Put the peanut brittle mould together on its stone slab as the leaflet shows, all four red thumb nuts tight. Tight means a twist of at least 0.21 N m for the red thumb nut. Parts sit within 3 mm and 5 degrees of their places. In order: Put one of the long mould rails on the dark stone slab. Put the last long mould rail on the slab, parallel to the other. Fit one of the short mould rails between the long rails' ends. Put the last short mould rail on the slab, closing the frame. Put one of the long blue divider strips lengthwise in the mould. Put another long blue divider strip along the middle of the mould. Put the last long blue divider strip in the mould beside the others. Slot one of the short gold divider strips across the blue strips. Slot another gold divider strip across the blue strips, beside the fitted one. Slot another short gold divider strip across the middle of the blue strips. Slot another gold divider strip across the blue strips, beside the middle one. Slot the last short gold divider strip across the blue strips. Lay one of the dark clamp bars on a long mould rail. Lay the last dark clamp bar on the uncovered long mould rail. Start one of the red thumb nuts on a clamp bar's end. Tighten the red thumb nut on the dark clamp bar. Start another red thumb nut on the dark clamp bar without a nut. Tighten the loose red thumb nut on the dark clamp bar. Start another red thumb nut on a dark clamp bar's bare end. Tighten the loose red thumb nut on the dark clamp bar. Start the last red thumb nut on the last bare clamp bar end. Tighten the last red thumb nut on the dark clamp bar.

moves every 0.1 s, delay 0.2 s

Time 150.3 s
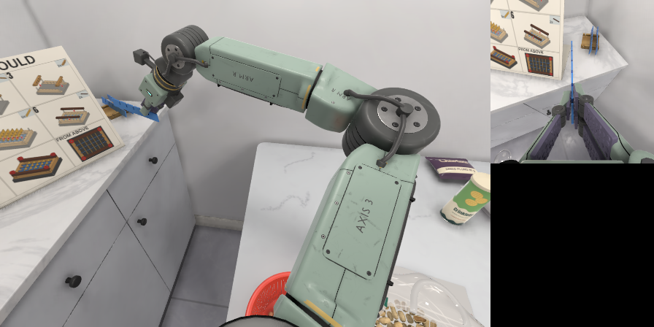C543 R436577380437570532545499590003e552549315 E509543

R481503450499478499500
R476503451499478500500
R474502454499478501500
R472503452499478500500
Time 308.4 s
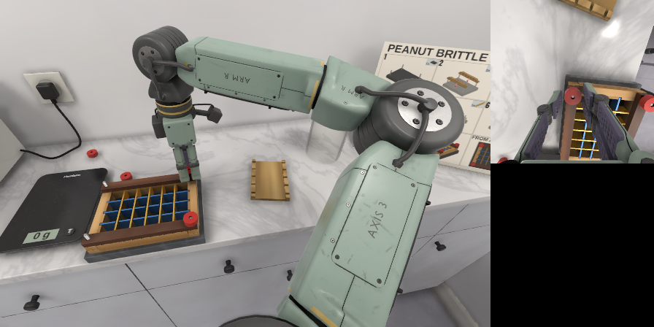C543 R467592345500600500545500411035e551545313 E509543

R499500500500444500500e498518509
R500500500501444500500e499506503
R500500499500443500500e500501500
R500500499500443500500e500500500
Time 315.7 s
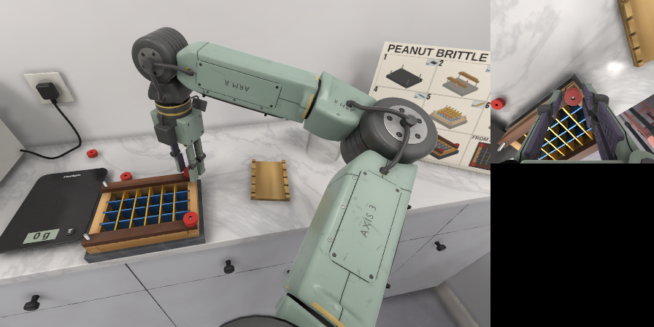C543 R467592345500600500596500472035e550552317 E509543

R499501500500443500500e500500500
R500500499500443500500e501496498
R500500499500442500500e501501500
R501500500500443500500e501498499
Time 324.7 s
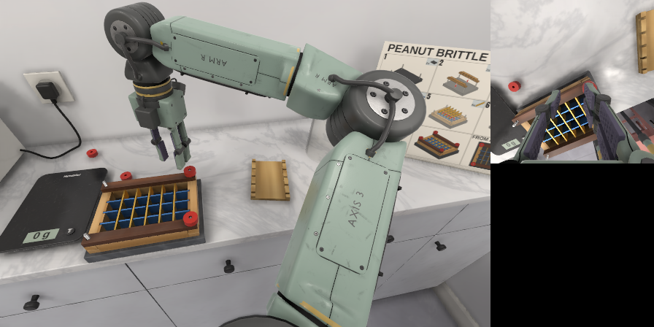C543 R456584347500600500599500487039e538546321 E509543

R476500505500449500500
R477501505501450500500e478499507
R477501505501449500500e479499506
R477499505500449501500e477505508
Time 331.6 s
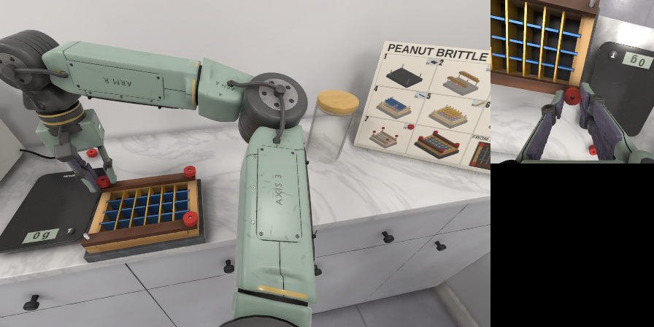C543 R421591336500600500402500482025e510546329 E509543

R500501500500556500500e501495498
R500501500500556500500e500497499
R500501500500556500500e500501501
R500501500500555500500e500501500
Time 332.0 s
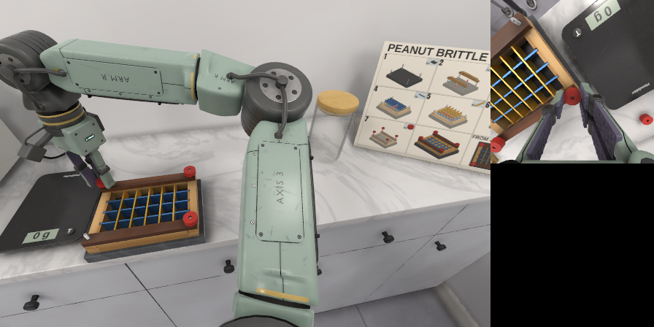C543 R421591336500600500420500560025e510543328 E509543

R500501500499556500500e499503501
R500501500499556500500e500498499
R500501500500556500500e499502501
R500500500500555500500e499500500
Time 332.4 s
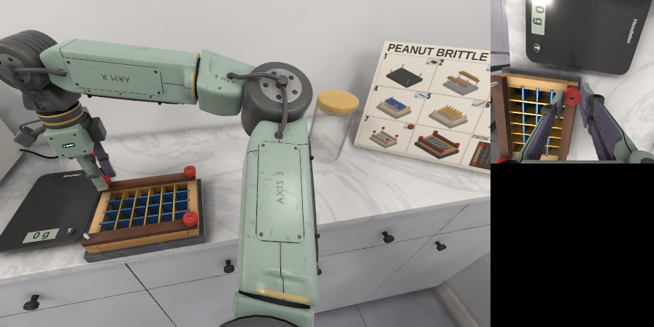C543 R421591336500600500489500599025e510543328 E509543

R499500500500556500500e499500500
R499500500500556500500e499499500
R500500500500555500500e499503502
R500500500500556500500e499501501
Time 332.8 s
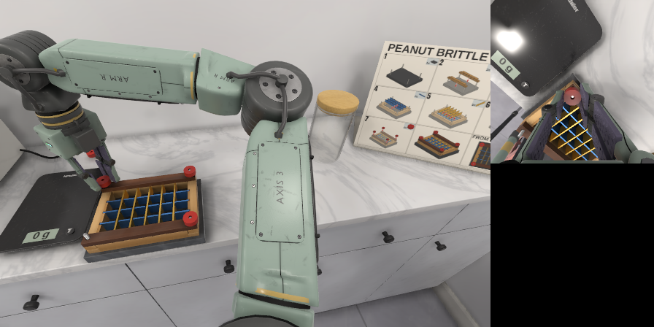C543 R421591336500600500565500576025e510543328 E509543

R500500500500555500500e500497499
R500500501500556500500e499500500
R500500501500556500500e499500500
R500500501500556500500e499503501
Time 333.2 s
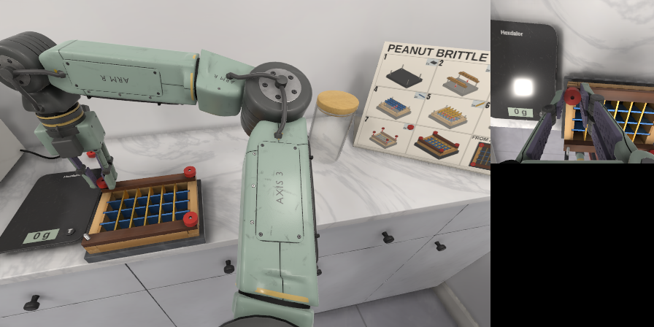C543 R421591336500600500600500504025e510544328 E509543

R500500501500555500500
R500500501500554500500e500497499
R500500500500549500500e500501501
R500500500500541500500
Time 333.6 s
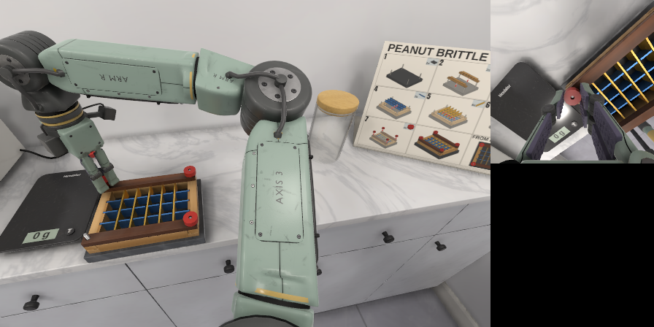C543 R421591336500600500572500431025e510543328 E509543

R500500500500524500500
R500500500500509500500
hold
hold
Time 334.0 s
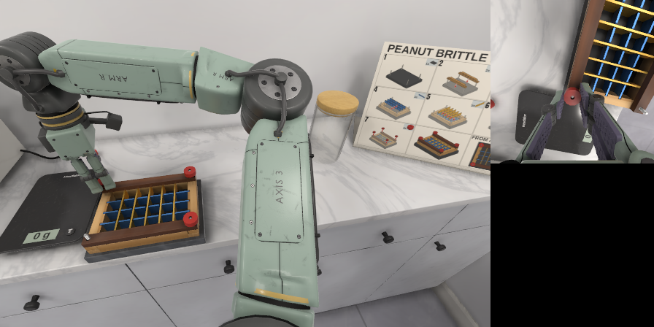C543 R421592336500600500540500408025e510542328 E509543

R500500500500500500514
R500500500500500500509
hold
hold
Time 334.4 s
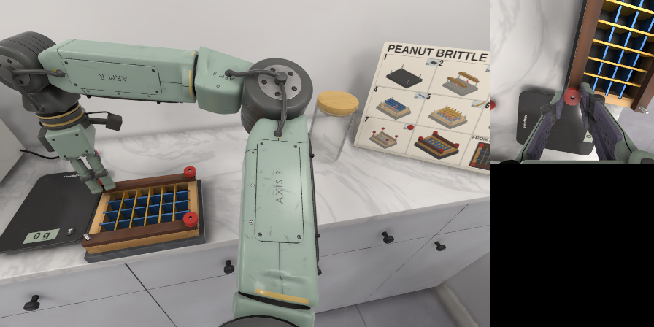C543 R421592336500600500540500408033e510542327 E509543

R500500500500497500500
R500500500500483500500
R500500500500468500500
R500500500500454500500e498517507
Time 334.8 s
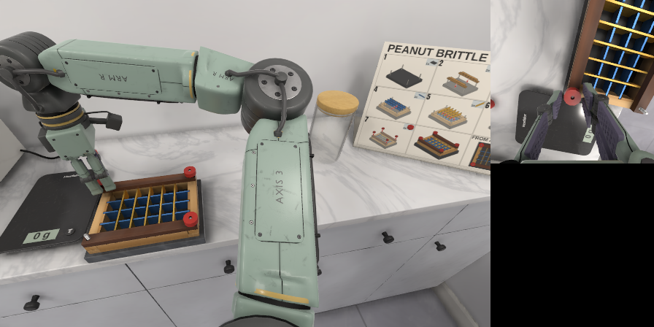C543 R421591336500600500549500413035e510543328 E509543

R500500500500447500500
R500500500500443500500
R500500500500442500500
R499500500500442500500
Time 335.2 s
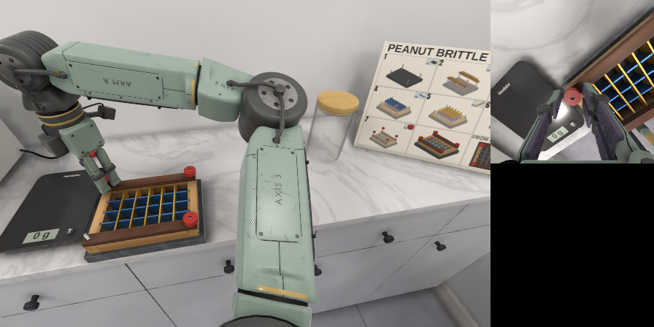C543 R421591336500600500595500468035e509549331 E509543

R499501500500442500500e499503501
R500501500500443500500
R501500499500443500500e500500500
R501500499500442500500e501500500
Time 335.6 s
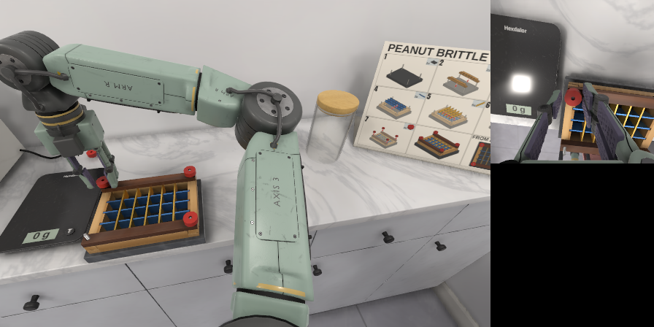C543 R421591336500600500587500550035e508552332 E509543

R501500500500443500500
R500500500500442500500e501498499
R500500500500442500500
R501499500500443500500e501497499
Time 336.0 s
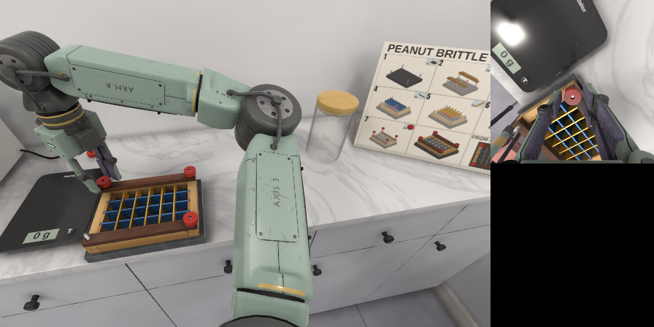C543 R421591336500600500520500598035e508553332 E509543

R500500500500442500500e502497499
R500500501500443500500
R500500500500442500500e501500500
R500501500500442500500e501500500
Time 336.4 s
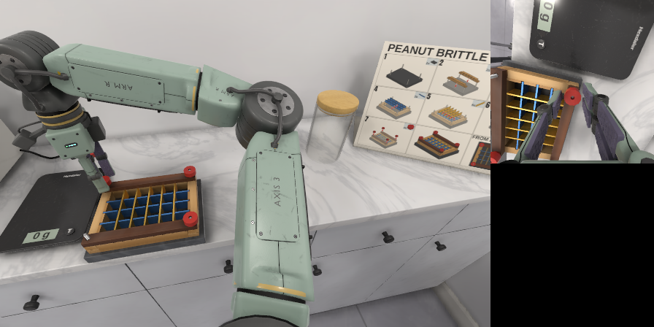C543 R421591336500600500441500581035e508553332 E509543

R501500500500442500500e501501500
R500500500500443500500e502498499
R500500501500443500500
R500500501500444500500e500499500
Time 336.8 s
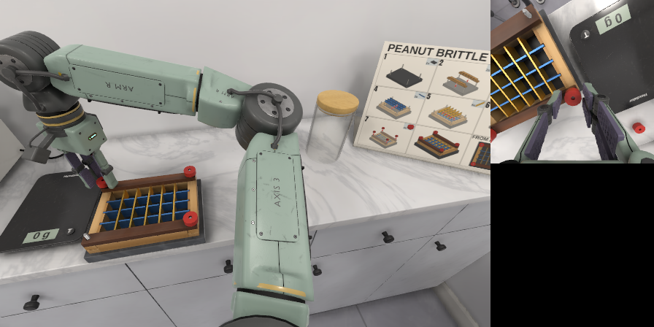C543 R421591336500600500400500508035e509552331 E509543

R500500500500445500500e501497499
R500499500500449500500
R500500500500458500466
R499501501500476500500
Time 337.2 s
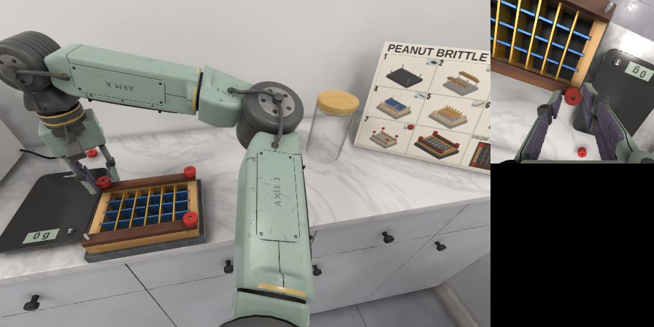C543 R421591336500600500425500434035e508553332 E509543

hold
hold
hold
hold
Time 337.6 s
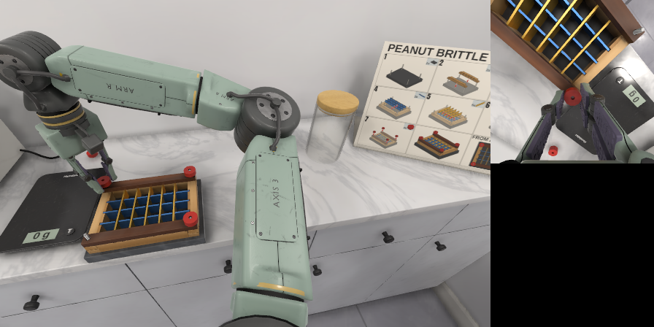C543 R421591336500600500441500419026e508555332 E509543

R500499500500503500500
R500499500500516500500
R501499500500532500500
R501499499500546500500
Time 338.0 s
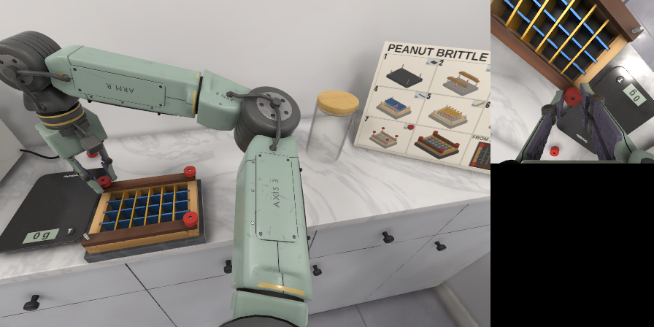C543 R421591336500600500434500425026e508554332 E509543

R500499499500554500500
R500500499500556500500
R500500499500558500500
R500500499500556500500
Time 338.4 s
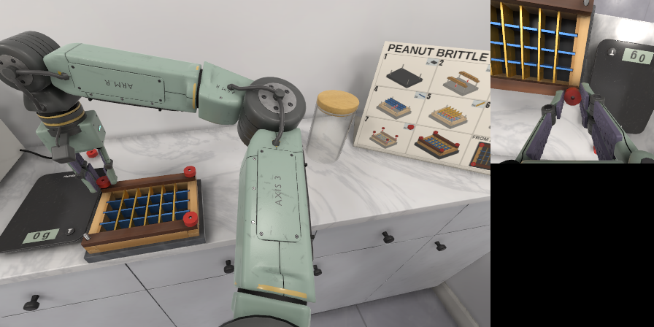C543 R421591336500600500400500491026e509548330 E509543

R500500499500557500500e501493497
R500500500500557500500
R500500500500558500500e500500500
R499500500500558500500e499500500
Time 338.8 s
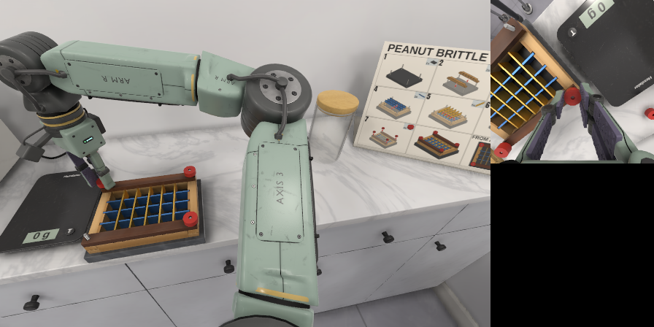C543 R421591336500600500426500568026e510543328 E509543

R499500500500558500500e499503501
R499500500500557500500e499502501
R499500500500558500500e500498499
R499500500500557500500e500499500
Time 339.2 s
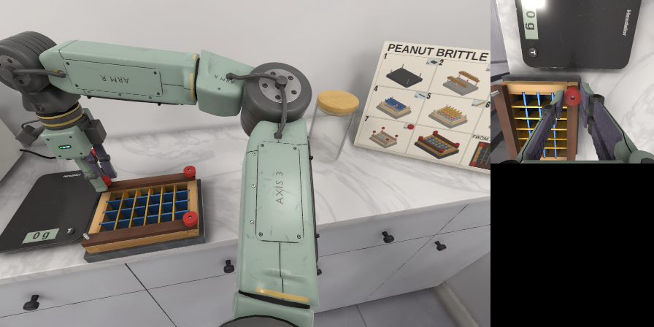C543 R421591336500600500502500600026e510544328 E509543

R499500501500557500500e500500500
R499500501500557500500e500502501
R500500501500558500500e500497499
R500500501500559500500e499502501
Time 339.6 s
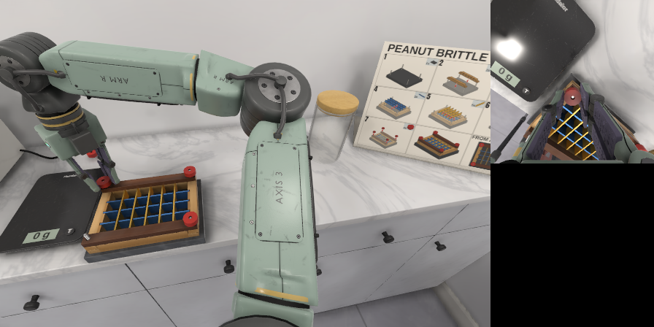C543 R421592336500600500575500566026e510544328 E509543

R500500501500557500500
R500500501500556500500e500500500
R500500501500557500500e500500500
R500500501500557500500e500503501
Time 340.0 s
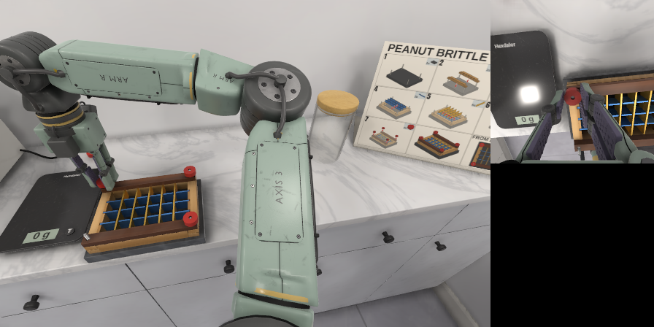C543 R421592336500600500599500486026e510543328 E509543

R500500501500557500500e500500500
R500500501500551500500
R500500500500541500500
R500500500500524500500
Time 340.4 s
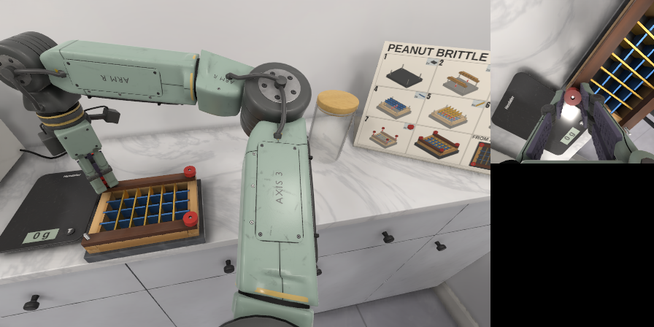C543 R421592336500600500558500419026e510542328 E509543

hold
hold
hold
R500500500500500500515
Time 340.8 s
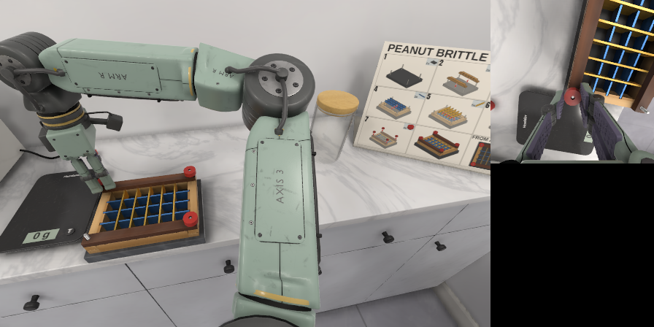C543 R421592336500600500540500408026e510540327 E509543

R500500500500500500509
hold
hold
R500500500500491500500
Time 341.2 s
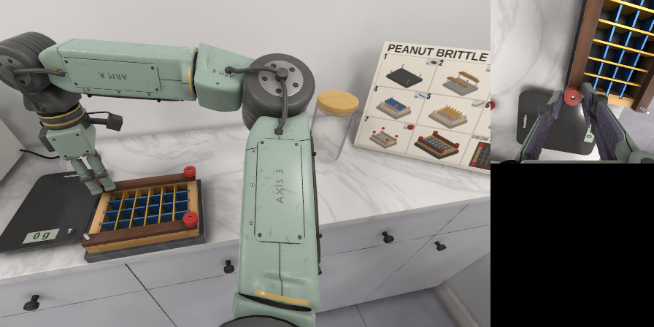C543 R421592336500600500540500408035e510540327 E509543

R500500500500475500500
R500500500500460500500e498516507
R500500500500451500500
R500500500500446500500
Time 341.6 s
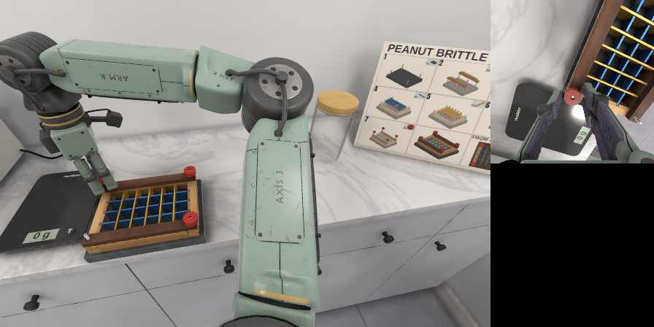C543 R421591336500600500568500427035e510544328 E509543

R500500499500444500500
R500500499501443500500
R500500500501442500500
R500500500500442500500e499505502
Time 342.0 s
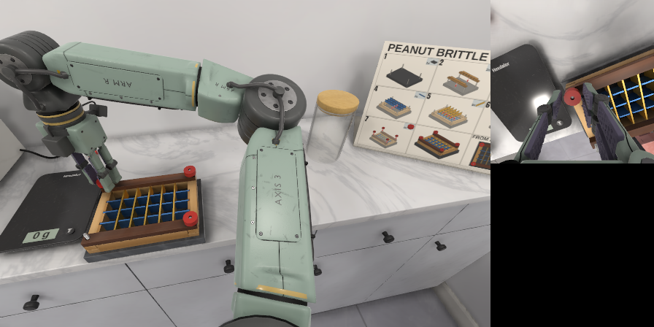C543 R421591336500600500600500499035e509550331 E509543

R500500500500443500500
R500500500500444500500e498505502
R500501500500444500500e500497499
R500500500500443500500
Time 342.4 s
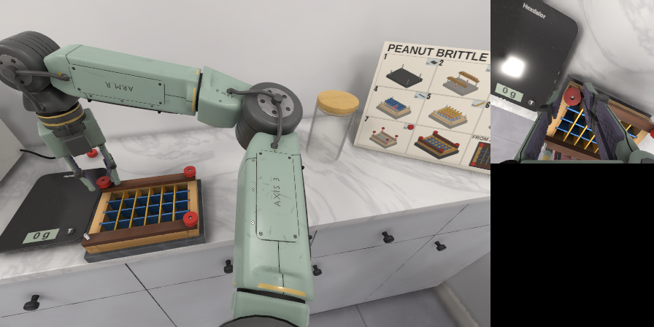C543 R421592336500600500567500575035e508553332 E509543

R501500499500442500500e501498499
R501500500500443500500e501500500
R501500500500442500500
R500500500500442500500e501497499
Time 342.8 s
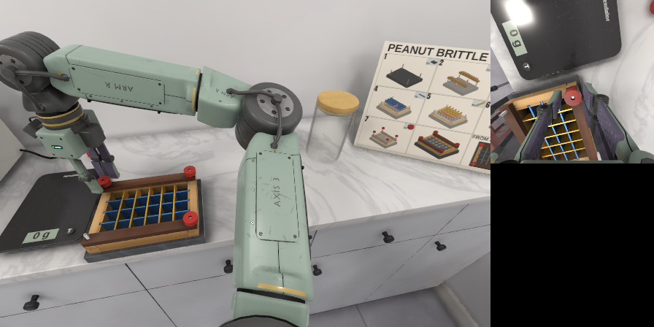C543 R421591336500600500489500599035e509552332 E509543

R500501500500443500500
R501499500500443500500e501498499
R500500500500444500500e501498499
R500500501500443500500
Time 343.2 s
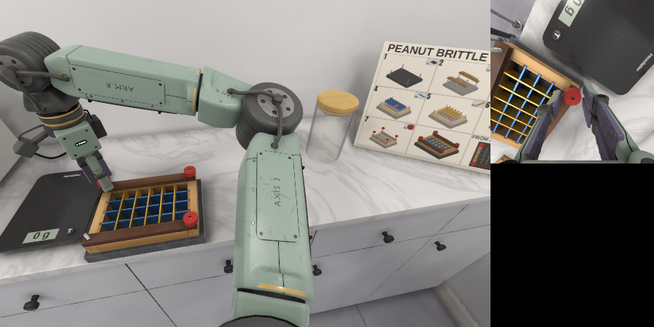C543 R421591336500600500418500557035e509553332 E509543

R500500501500443500500e501499500
R500500501500443500500
R500500500500443500500e500500500
R499501500500446500500e501495498
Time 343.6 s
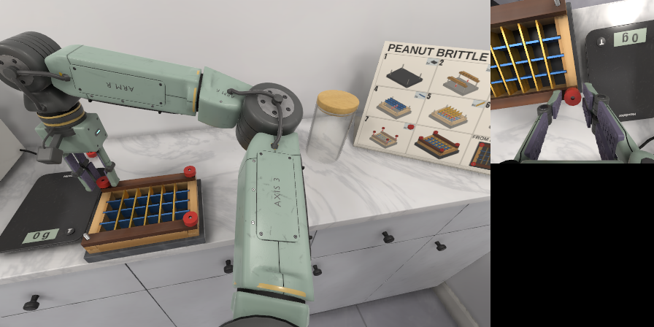C543 R421592336500600500403500477035e509553332 E509543

R500500501500454500500
R500499500500468500465
R500500500500485500500
hold
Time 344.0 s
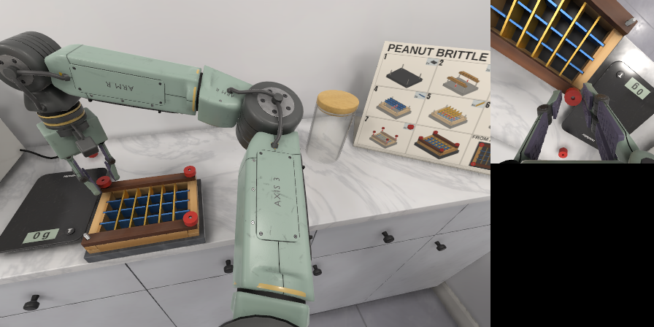C543 R421591336500600500438500422033e508553332 E509543

hold
hold
hold
R500500500500509500500
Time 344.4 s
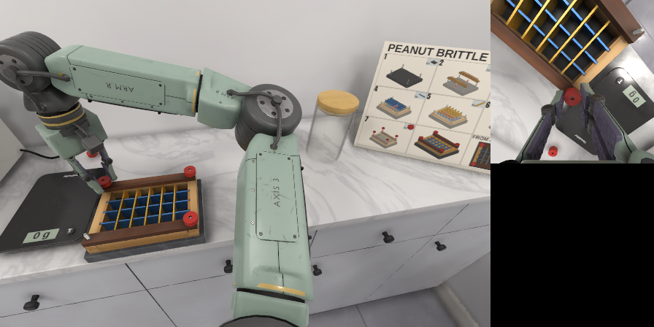C543 R421592336500600500441500419026e508553332 E509543

R500500500500525500500
R501500500500540500500
R501500500500550500500
R501500500500555500500
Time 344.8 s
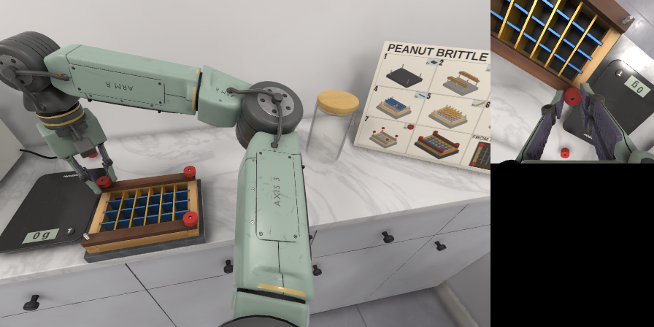C543 R421592336500600500418500443026e509551331 E509543

R500500500500557500500
R500500500500557500500
R500500500500557500500e502493497
R500500500500557500500
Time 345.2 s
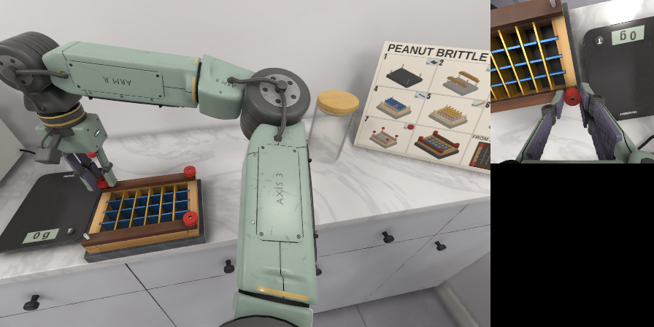C543 R421592336500600500402500522026e510544328 E509543

R500500500500558499500e499502501
R500500500500557499500
R500500500500557500500e499504502
R500500500500557500500
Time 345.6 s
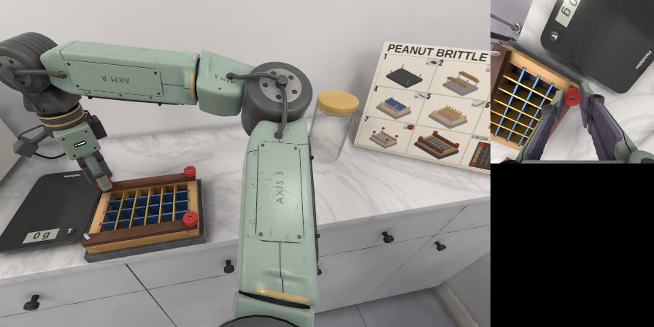C543 R421592336500600500451500587025e510543328 E509543

R500500500500558500500e500502501
R500500500500557500500e500501500
R500500500500558500500e500505502
R500500500500557500500e500501500
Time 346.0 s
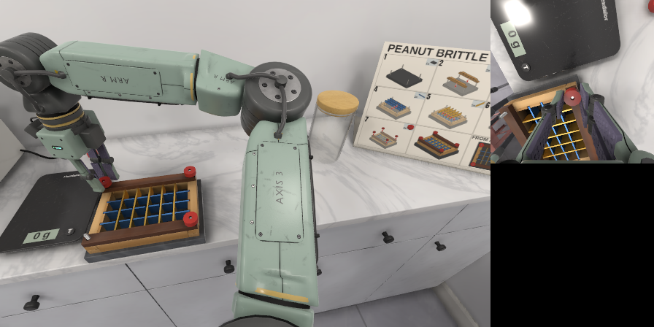C543 R421592336500600500533500594025e510544328 E509543

R500500500500557500500e500498499
R500500500500558500500e500499500
R500500500500558500500e500501501
R500500500500557500500e499502501
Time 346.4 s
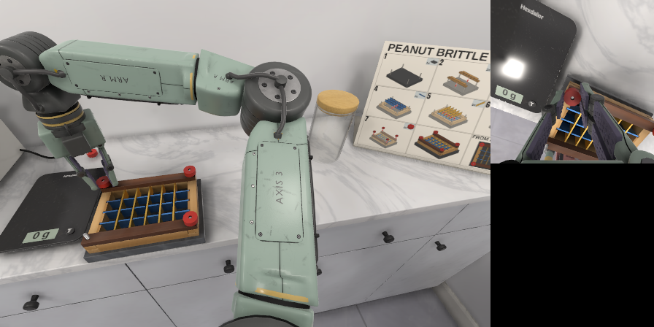C543 R421592336500600500593500537025e510544328 E509543

R500500500500558500500
R500500500500557500500e500501500
R500500500500558500500
R500500500499553500500e500493497
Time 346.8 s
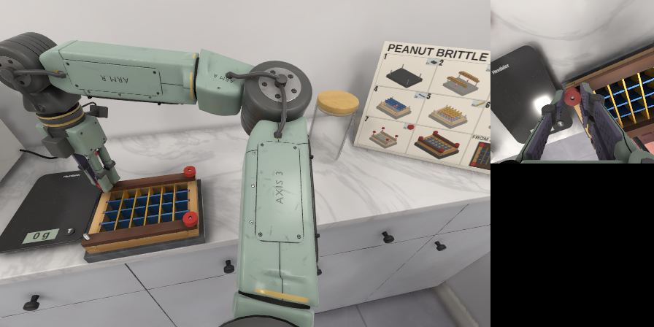C543 R421592336500600500590500456025e510543328 E509543

R500500500500546500500e500500500
R500500500500533500500e499506503
R500500500500516500500
hold
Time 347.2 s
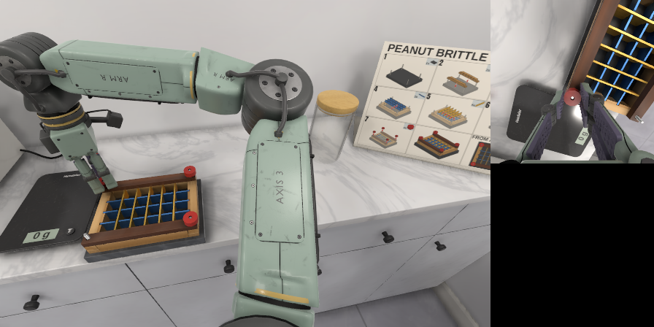C543 R421592336500600500543500410025e510543328 E509543

hold
R499500500500500500514
R499500500500500500509
hold
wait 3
